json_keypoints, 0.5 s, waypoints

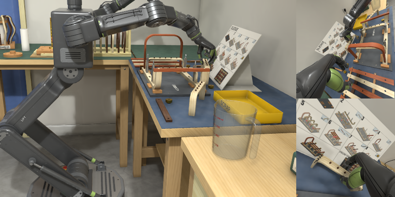R 663 -1 939, 4 2 -100, 97 -25 3, 18, tips 15 30 124, 24 63 125, 6 63 125, -10 43 56, -22 42 51. L 461 308 1103, 0 0 -100, -71 70 0, 40, tips 15 -19 125, 24 -75 126, 7 -75 125, -10 -40 66, -21 -39 60. Base. Camera 120 -1477 1264, 16 93 -33, 99 -16 4
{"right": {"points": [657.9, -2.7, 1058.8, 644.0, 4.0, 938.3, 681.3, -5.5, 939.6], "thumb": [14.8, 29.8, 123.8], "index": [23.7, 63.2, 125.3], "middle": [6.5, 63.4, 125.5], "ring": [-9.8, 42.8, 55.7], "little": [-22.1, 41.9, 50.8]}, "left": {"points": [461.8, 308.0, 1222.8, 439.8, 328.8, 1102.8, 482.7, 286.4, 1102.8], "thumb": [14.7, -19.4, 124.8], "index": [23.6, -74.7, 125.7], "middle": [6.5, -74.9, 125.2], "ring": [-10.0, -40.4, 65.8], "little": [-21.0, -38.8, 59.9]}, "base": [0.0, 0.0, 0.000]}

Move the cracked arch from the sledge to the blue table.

{"right": {"points": [656.9, -3.0, 1044.0, 650.5, 2.0, 923.7, 673.5, -4.0, 924.6], "thumb": [15.7, 41.7, 120.8], "index": [23.1, 57.1, 123.3], "middle": [5.8, 57.3, 123.8], "ring": [-10.0, 42.6, 55.6], "little": [-21.3, 41.0, 51.5]}, "left": {"points": [461.6, 307.7, 1222.8, 439.6, 328.6, 1102.8, 482.5, 286.1, 1102.8], "thumb": [14.5, -19.6, 124.8], "index": [23.5, -75.2, 125.7], "middle": [6.5, -75.7, 125.3], "ring": [-10.0, -40.5, 65.5], "little": [-21.1, -39.2, 59.5]}, "base": [0.1, 0.0, 0.000]}
